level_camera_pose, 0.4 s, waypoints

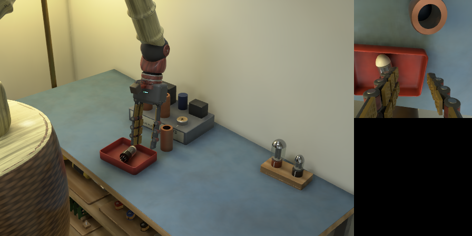R -86 782 1251, -11 95 -30, 88 -5 -48, 47. Camera 1658, 1 49 87, 100 -1 0
R479696563489595470588495452047

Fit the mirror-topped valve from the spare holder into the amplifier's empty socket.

R514690551513599496580487441047
